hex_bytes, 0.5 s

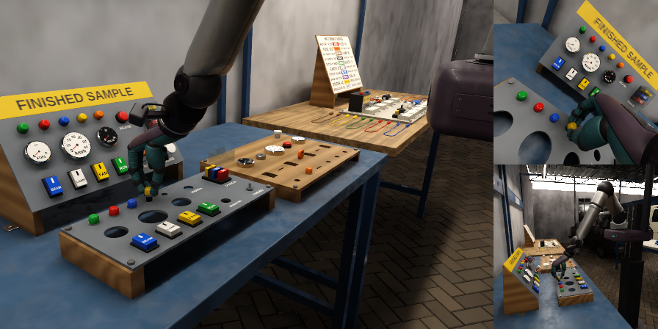R -177 292 680, 0 100 1, -82 -1 58, 9, tips 15 34 124, 24 58 126, 6 58 126, -10 43 56, -22 42 51. Base. Camera 335, 1 33 94, 100 -4 0

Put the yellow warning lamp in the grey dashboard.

8017FF84A800800800FFF800800800800800800800800800800800800800800800800800800
